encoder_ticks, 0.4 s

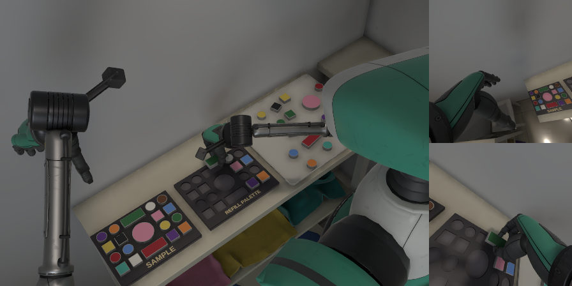R joints 36 26 -50 92 8 -76 62, 543 -125 52, 0 0 -100, 97 -25 1, 12, tips 14 28 124, 15 65 125, 7 45 62, -10 42 56, -22 41 51. L joints 94 61 -56 107 74 -96 40, 499 262 469, 0 0 -100, -100 0 0, 96, tips 15 12 123, 21 -106 124, 4 -106 125, -13 -107 122, -28 -104 102. Torso joints 303. Base. Camera -58 442 1096, 47 -44 -77, -74 -67 -7
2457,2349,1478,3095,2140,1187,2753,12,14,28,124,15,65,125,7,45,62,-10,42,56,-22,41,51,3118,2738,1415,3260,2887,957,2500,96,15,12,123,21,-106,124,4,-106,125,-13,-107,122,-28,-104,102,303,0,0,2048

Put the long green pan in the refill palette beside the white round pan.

2461,2325,1462,3058,2132,1223,2738,0,15,40,121,17,54,122,7,45,62,-10,42,56,-21,41,51,3118,2738,1415,3260,2888,957,2499,96,15,12,123,21,-106,124,4,-106,125,-13,-107,122,-28,-104,102,303,0,0,2048
